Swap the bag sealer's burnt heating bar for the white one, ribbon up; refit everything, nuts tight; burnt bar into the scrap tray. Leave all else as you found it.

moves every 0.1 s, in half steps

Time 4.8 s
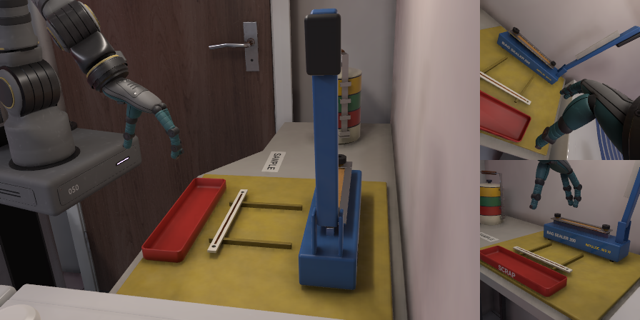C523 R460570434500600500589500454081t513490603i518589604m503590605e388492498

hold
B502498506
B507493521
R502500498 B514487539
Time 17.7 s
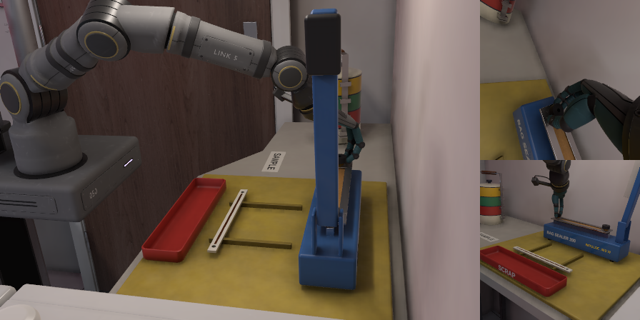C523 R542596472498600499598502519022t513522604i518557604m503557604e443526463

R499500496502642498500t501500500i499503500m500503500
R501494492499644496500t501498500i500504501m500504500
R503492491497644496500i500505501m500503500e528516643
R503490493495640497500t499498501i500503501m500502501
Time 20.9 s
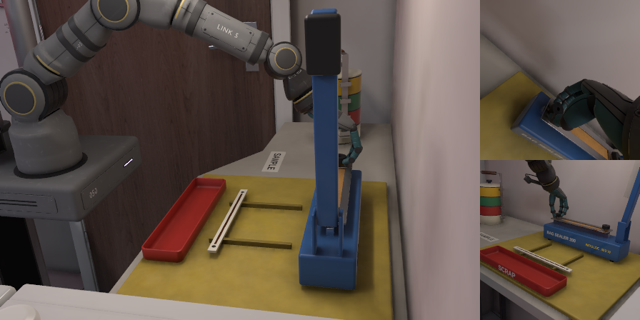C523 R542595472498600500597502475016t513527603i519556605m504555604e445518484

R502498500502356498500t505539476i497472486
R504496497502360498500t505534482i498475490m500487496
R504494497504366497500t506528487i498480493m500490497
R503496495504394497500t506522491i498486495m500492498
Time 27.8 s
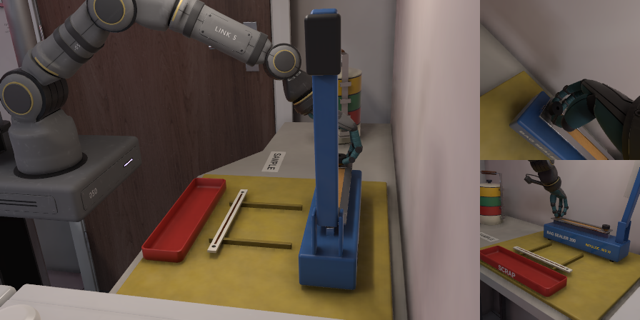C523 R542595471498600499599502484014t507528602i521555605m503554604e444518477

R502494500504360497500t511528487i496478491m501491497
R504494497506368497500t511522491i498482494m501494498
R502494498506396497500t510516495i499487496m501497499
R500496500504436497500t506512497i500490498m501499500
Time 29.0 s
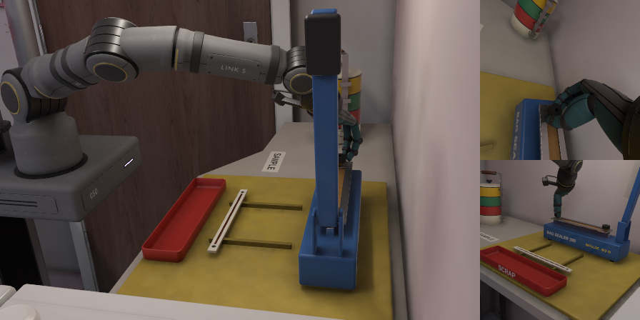C523 R542595471499600499586501552022t513521605i518557606m503555605e445533459

R496504501500628500500t501499500i500503500m500502500
R497502496500638498500t501498500i500503500m500503500
R499496494499642496500t500495500i500505500m500504500
R501492492497644496500m500504500e524494654
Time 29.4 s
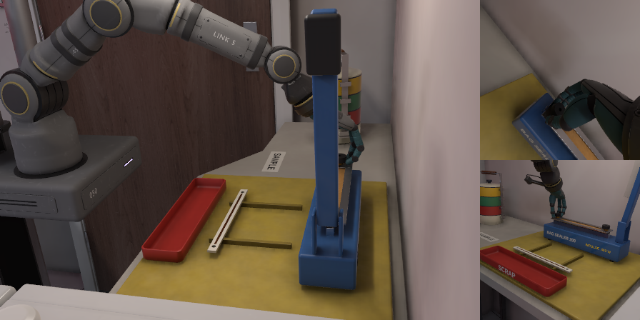C523 R542596472498600501598502478027t514520605i518559606m503560605e444518479

R503490493497642496500t498502500i500499500m500501500e534534628
R505490495495636497500t500518496i499488498m500494499e543566593
R502494500496616499500t503537485i499474491m500486496
R500496502496546501500t500501500i500498500m500499500
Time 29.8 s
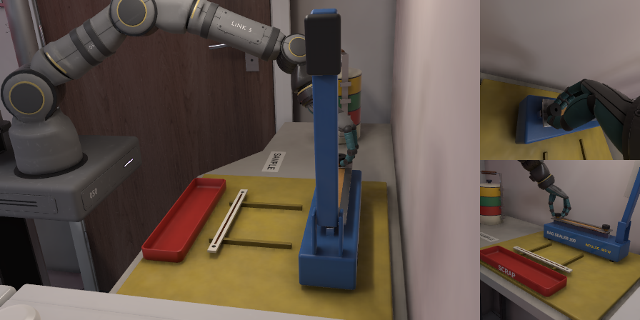C523 R542595471500600502560501420022t512522605i518556605m503558605e450525496

R502498500496468501500t502504499i500498499m500501500
R500498498498404500500t505517495i499489497m500499500
R498500500500372502500t506529488i499481493m501492497
R498502500500360500500t505530487
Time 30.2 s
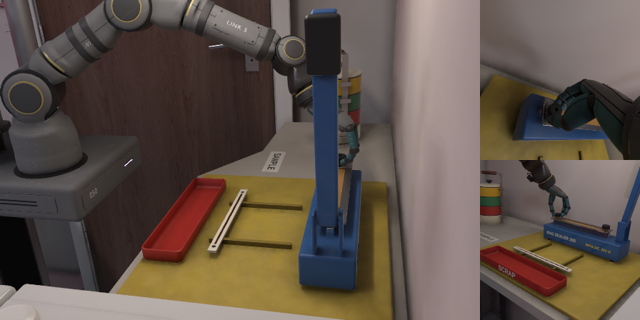C523 R542595471499600501579501438018t512524604i518556605m503554604e447519491

R500502502500356500500t504527489i499480493
R501500504500356498500t503523491i499483494m500496499
R502496502502358498500t503520493i499484495
R502494500504364497500t504516495i499486496m500497500
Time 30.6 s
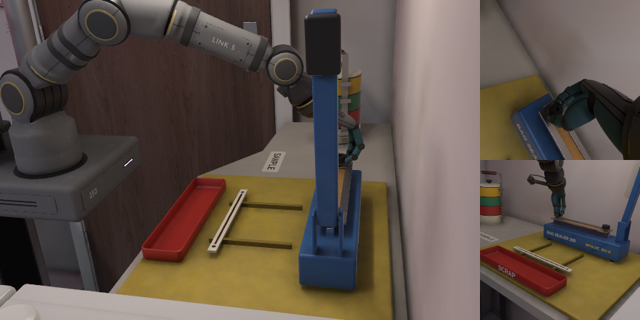C523 R542595471498600498599502516017t510526604i518556605m503555604e443523466

R502494500504382497500t504511497i499491497m500498499
R500496500504452497500t502504499i500497500m500499500
R498498500502532500500t500501499i500501500m500501499
R496500503502596502500t499501499i500502500m500502500
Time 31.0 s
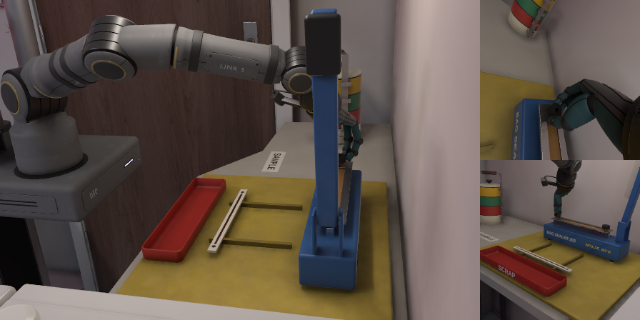C523 R542595471500600499583500555019t511523604i518556605m503554604e444532459

R496502503500626502500t500500499i500503500m500503500
R498502498500638500500t501499500i500503500m500503500
R499496496500642498500t501497500i500505500m500504500
R501492492499644496500m500503500
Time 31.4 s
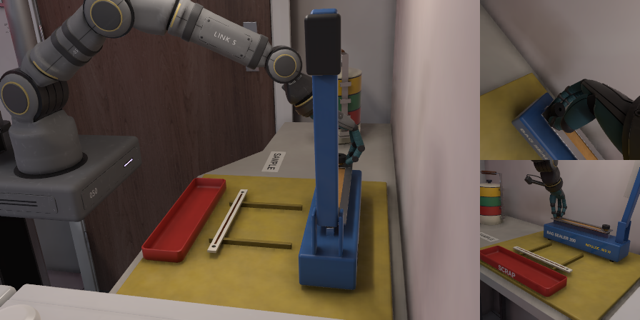C523 R542596472497600501598503478025t510522604i518559605m503559604e444518479

R503490493497644496500t503502501i499501500m500502501
R504490497495638497500t503506499i499494499m500499500
R502492502493618497500t505525492i499482495m501492498
R501496504496546499500t507541477i499471488m501485495e517532522
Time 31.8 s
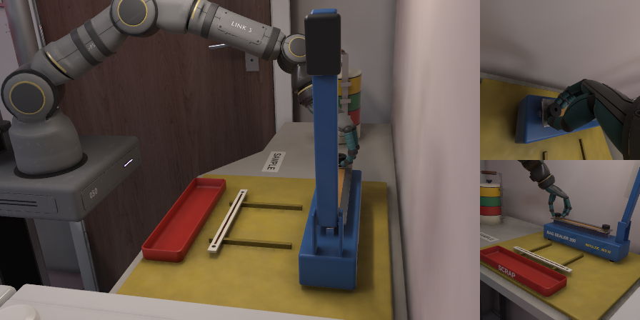C523 R542595471500600501553501415022t510523604i518556604m503559604e450526497

R502498502498468498500t511549463i499467481m501482492
R502498498500404500500t513547465m500487494
R500498498500372500500t514545468i498468482m500487495
R500500500500360500500t515540474i498472486m500490496
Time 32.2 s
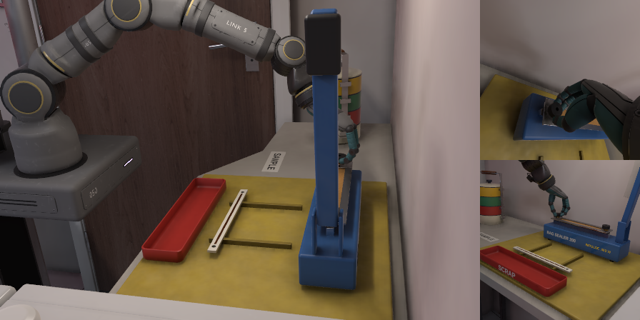C523 R542595471499600501579501438013t505528602i519555604m503552602e447519492

R500500502500356500500t514535481i498475490m501492498
R500500502500356500500t514529486i497479492m501495498
R502496502500358498500t513522491i498483494m500497499
R502496502504364497500t511516495i501487496m500499500
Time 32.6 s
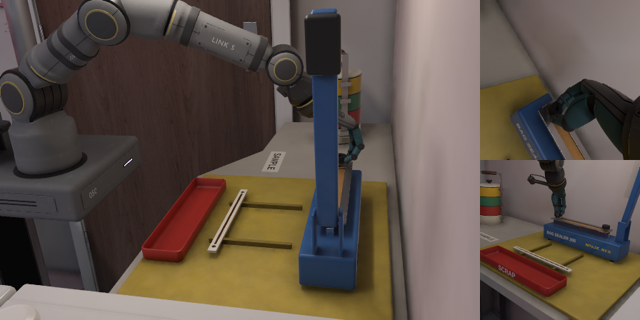C523 R542595471498600498599502516016t510526603i515557605m503553603e443522466

R502496502504382497500t506510497i501492498m500501500
R500496502504452499500t500504499i500497499
R499498504502532500500t497501499i499501500
R497500507502596500500t497501499i499502500m500501500
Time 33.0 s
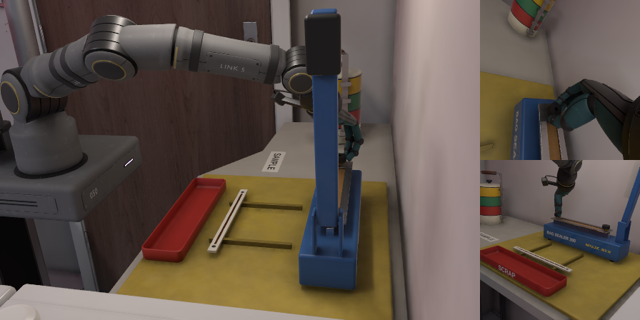C523 R542595471500600499586501551020t511523604i516557605m503554603e445532459

R495502505500626500500t498501499i499503500m500502500
R496502501502638500500t501500499i499503500m500502500
R499498496502642498500t502496500i500505500m500505500
R501492494499644496500t503493501i501505500m501506501e524496654
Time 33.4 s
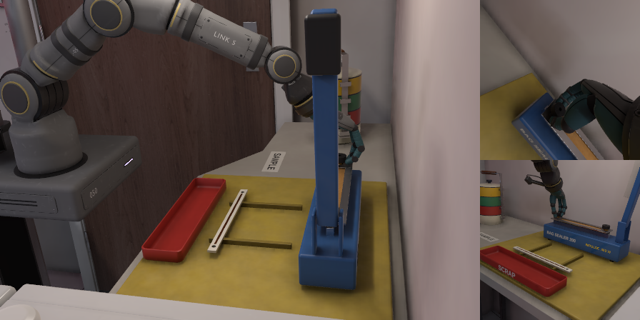C523 R542596472498600500599502488023t509523603i515560605m503558604e444518479

R503488493497644496500t504500502i503499501m501503502
R504488497495638497500t503503501m500503501
R502492500496618499500
R500496502496546499500t501500500i500494500m500501500
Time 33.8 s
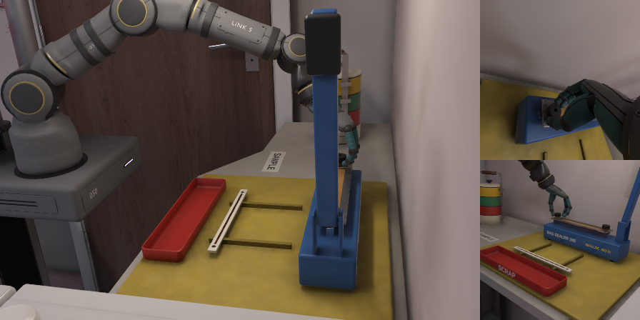C523 R542594471500600502553501415028t512521605i518560606m503563605e450525496

R500500502496468501500t502512497i499492498m500496499
R498500500498404500500t504534486i499479492m501488497
R498502498500372502500t508548468i499469483m501481493
R498502498500360500500t509549463i499466480m501482493
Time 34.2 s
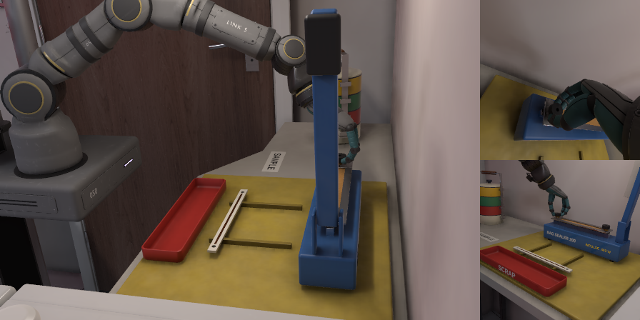C523 R542595472499600501579501438017t513526604i518556605m504555603e447520492

R499502496500358500500t508546466i498465480
R500500498500358498500t506543471i498469484m500487495
R502498498502358498500t505538477i498472487m500489496
R504496497504364497500t505533482i498477490m500491497
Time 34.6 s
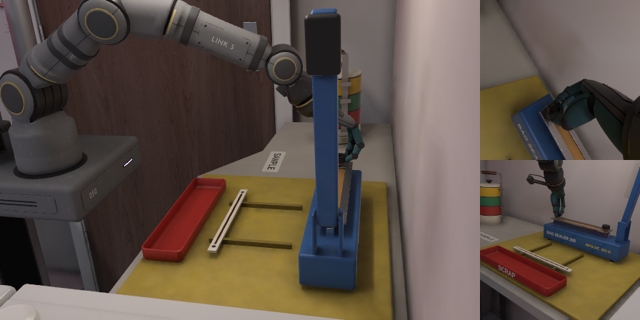C523 R542595472498600498599502516016t511527603i519555605m504556604e443522466

R503494495506378497500t505527488i498482493m500493498
R503496495504416497500t505521492i499487496m500496499
R501498496504454499500t502514496i500492498m500499500
Rt500509498i499495499m500502501
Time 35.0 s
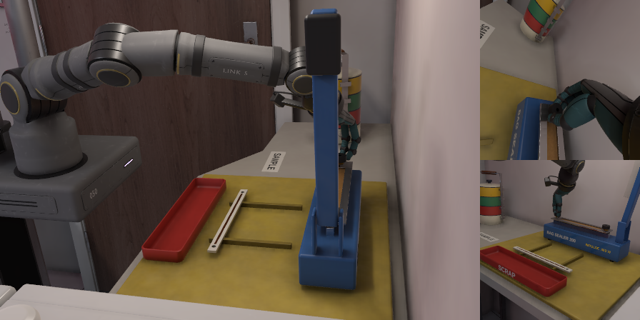C523 R542594471500600499575500566018t514525604i518556605m503555604e447538459

Rt499507499i499496499
Rt499505498i499497499m500502500
Rt499508498i500494498m501500500
R500498500500522500500t499504499i500497499m500499500
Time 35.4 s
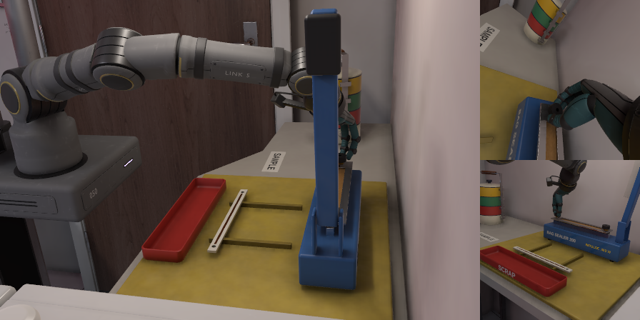C523 R542594471500600500574500568020t513524604i518557605m503557604e447539459

R500498500500560500500t500500501i500499500m500499500
R500500500500598500500t500499500i500501500m499501500
R498502500500622500500t501499500i500502500m500502500
R498504500500634500500t501499499i500503500m500503500
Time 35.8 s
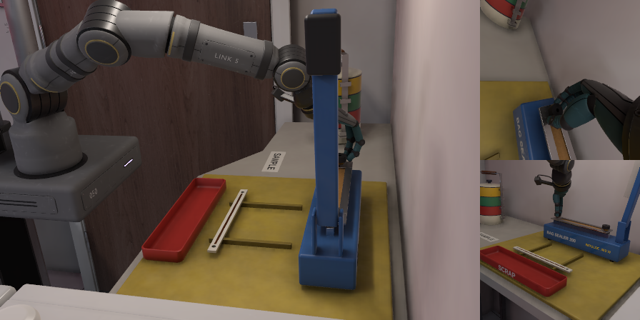C523 R542595472499600499596501528023t513522605i518558605m503558604e443526463

R499498496500640498500t501498499i500504500m500504500
R501492494500644498500t500497500i500504500m500504500e519474661
R503488493497644496500e528514643
R504488497495640497500t499503500i500501500m500496500
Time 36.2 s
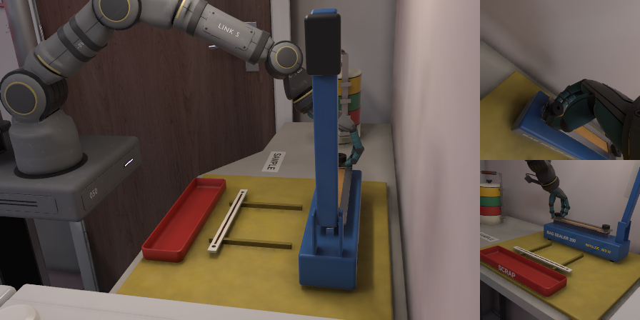C523 R542595471498600502586503449030t513520604i518562605m503562605e446518488

R504492499493632497500m500496501
R500496502496584499500
R500498502496506499500t501500500m500496500
R498500500498432500500t502515496i499491498m500497498
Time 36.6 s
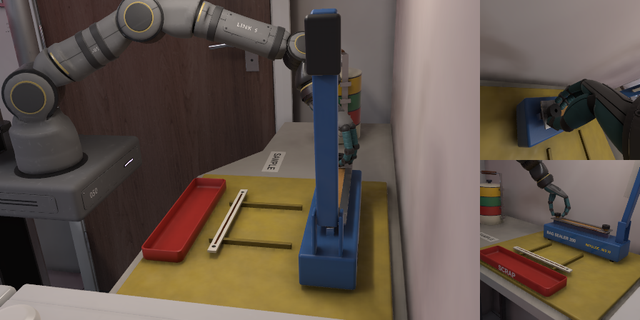C523 R542594471500600501546500411027t511521605i518562605m503558605e451527497

R498502500500384502500t505534486i499478494m501490496
R496502501500366502500t508548468i499468485m501485492
R498502498500358500500t508547466i499469484m501485493
R500500498500356500500t507545468m500483493
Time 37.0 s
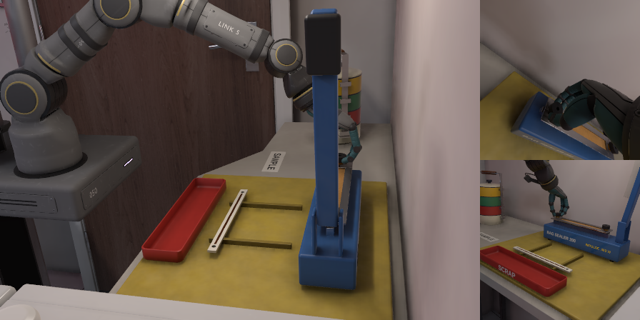C523 R542595472498600500594502465016t514527603i518557604m504555603e445517484

R502498500502356498500t505541473i499470486m500484494
R504496499502360498500t504537477i499474489m501486495
R504494497504368497500t502532483i499478492m503490497
R502496498504416497500t501518493i500489497m501495498
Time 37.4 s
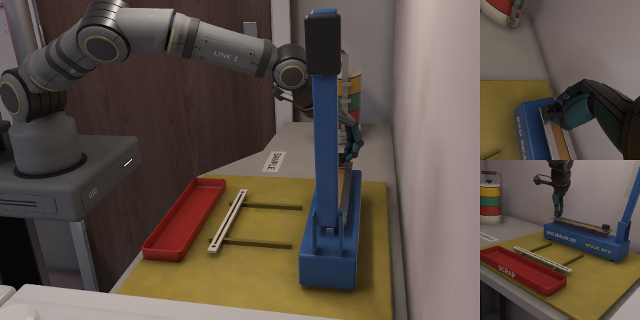C523 R542594471499600498590502544016t515526604i516556604m502554604e444530460

R502498498504494497500t500501500i501500500m499500500
R500500502502568500500t500500499i501501500m499501500
R498502502502614500500t500500499i500502500m499502500
R498502500502632500500t500500499i500502500m499503500
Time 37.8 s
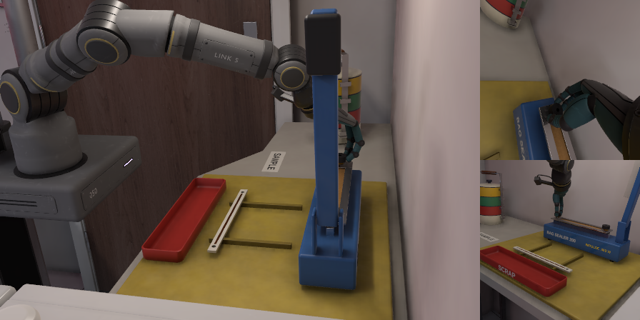C523 R542595472499600499596502528021t514523604i518558605m501555604e443525463

R499500496500640498500i500503500
R501492494500644498500t499494500i500506500m501505499e519474661
R503488495497644496500t499494501i500507500m501506500
R503488495495640497500t498497501i500502501m503501501
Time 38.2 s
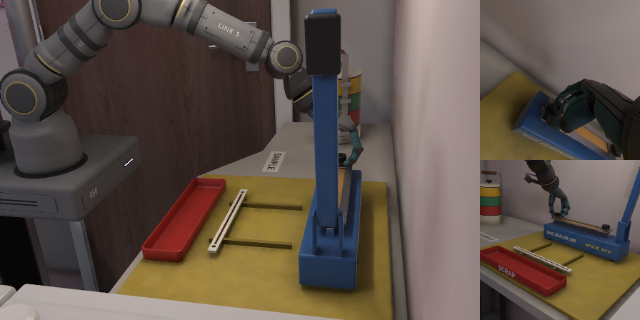C523 R541595471498600501591503458027t514521603i518562605m501559604e446518488

R504492499495632497500t500515497i500490499m502494500
Rt499501501i500498501m502499501
R500498502498506498500i500496500m501496500
R500500498498432500500i500497501m500497501
